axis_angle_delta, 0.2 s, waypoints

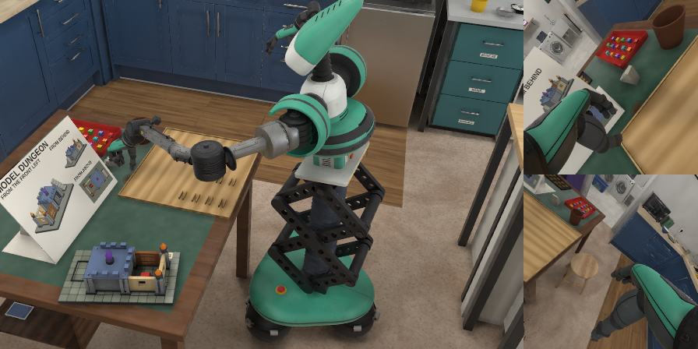R 336 -341 316, 1 0 -100, 98 20 1, 96, tips 15 -12 123, 21 106 124, 4 106 125, -13 107 122, -28 104 102. L 633 343 114, -3 5 -100, -99 14 3, 36, tips 15 -21 125, 24 -72 125, 6 -72 125, -10 -41 66, -21 -40 59. Base. Camera -383 1481 1255, 31 -72 -62, -90 -42 4

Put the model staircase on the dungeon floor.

right position: 0.0 0.0 0.0; thumb: 0.0 0.0 0.0; index: 0.0 0.0 0.0; ring: 0.0 0.0 0.0
left position: 3.5 -2.8 -0.3; rotation: 0.00 -0.11 0.99 9.4; gripper: 3.6; thumb: 0.0 0.0 0.0; index: 0.0 0.0 0.0; middle: 0.0 0.0 0.0; ring: 0.0 0.0 -0.1; little: 0.0 0.0 0.0
base: 0.0 0.0 0.0
